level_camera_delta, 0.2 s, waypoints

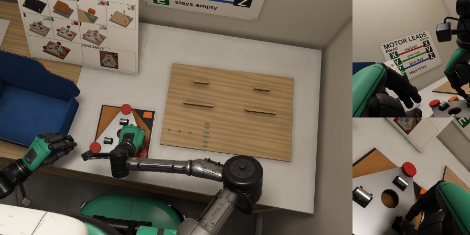R -155 1087 261, 4 100 -1, 8 0 100, 2, tips 16 36 124, 16 60 125, 6 45 63, -10 43 56, -22 42 51. L -334 1012 233, 66 64 40, -36 73 -58, 6, tips 15 -36 124, 24 -57 126, 6 -57 125, -10 -40 66, -21 -39 60. Base. Camera 1146, 0 95 31, 100 0 0

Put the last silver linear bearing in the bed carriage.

R499504500500500500498t501510497i501490497m500499500r500500500l501500500 L500500500500500500501t500500500m500500500r501500500l500500500 B500500500
